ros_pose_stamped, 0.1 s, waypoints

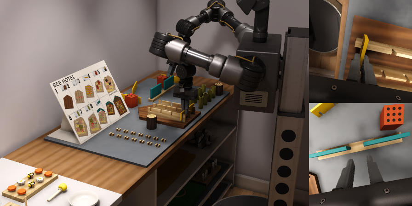R 544 -354 885, 33 -7 -94, -21 -98 0, 26. L 376 9 821, 0 0 -100, 98 -22 0, 5. Base. Camera -46 2056 1681, 25 -90 -36, -96 -27 0
right_pose: {position: {x: 0.5437, y: -0.3537, z: 0.8849}, orientation: {x: 0.979, y: -0.106, z: 0.172, w: 0.019}}
right_gripper: {position: 0.0261}
left_pose: {position: {x: 0.3756, y: 0.0094, z: 0.8208}, orientation: {x: -0.781, y: -0.625, z: 0.001, w: 0.001}}
left_gripper: {position: 0.0048}
base: {forward: 0.0000, left: 0.0000, turn_left: 0.000}

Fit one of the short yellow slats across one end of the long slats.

right_pose: {position: {x: 0.5439, y: -0.3531, z: 0.8854}, orientation: {x: 0.978, y: -0.113, z: 0.173, w: 0.019}}
left_pose: {position: {x: 0.3756, y: 0.0099, z: 0.8101}, orientation: {x: -0.779, y: -0.627, z: 0.001, w: 0.002}}
left_gripper: {position: 0.0001}
